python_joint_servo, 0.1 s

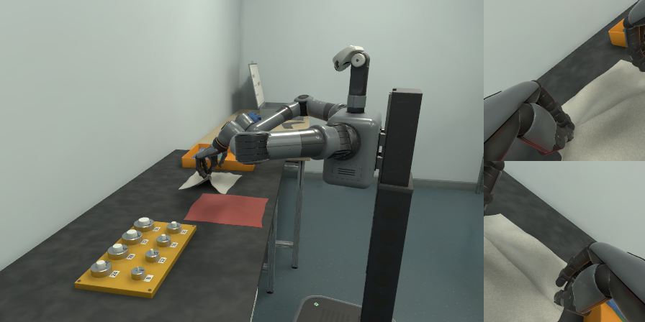R joints 84 58 -88 110 53 -51 72, 630 -44 55, 3 8 -100, 96 26 5, 6, tips 16 36 124, 24 58 125, 6 58 124, -14 58 121. L joints 71 70 -76 124 46 -70 89, 591 130 67, 6 -7 -100, -99 -13 -5, 0, tips 17 -40 122, 24 -48 124, 6 -48 125, -13 -48 121. Torso joints 566. Base. Camera -72 1352 523, 37 -89 -28, -92 -39 2
right.servo_j([1.458, 1.012, -1.534, 1.912, 0.932, -0.893, 1.260])
right.gripper.move(0.006)
right.move_thumb(0.016, 0.036, 0.124)
right.move_index(0.024, 0.058, 0.125)
right.move_middle(0.006, 0.058, 0.124)
right.move_ring(-0.014, 0.058, 0.121)
left.servo_j([1.243, 1.213, -1.327, 2.157, 0.797, -1.218, 1.559])
left.gripper.move(0.000)
left.move_thumb(0.017, -0.040, 0.122)
left.move_index(0.024, -0.048, 0.124)
left.move_middle(0.006, -0.048, 0.125)
left.move_ring(-0.013, -0.048, 0.121)
torso.move(0.566)
base.move(0.000, 0.000, 0.000)

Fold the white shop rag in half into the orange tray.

right.servo_j([1.459, 1.015, -1.533, 1.916, 0.933, -0.895, 1.260])
right.gripper.move(0.016)
right.move_thumb(0.016, 0.031, 0.124)
right.move_index(0.025, 0.062, 0.125)
right.move_middle(0.006, 0.062, 0.125)
right.move_ring(-0.014, 0.063, 0.121)
left.servo_j([1.250, 1.222, -1.318, 2.166, 0.812, -1.227, 1.554])
left.move_thumb(0.020, -0.060, 0.113)
left.move_index(0.023, -0.034, 0.118)
left.move_middle(0.006, -0.040, 0.120)
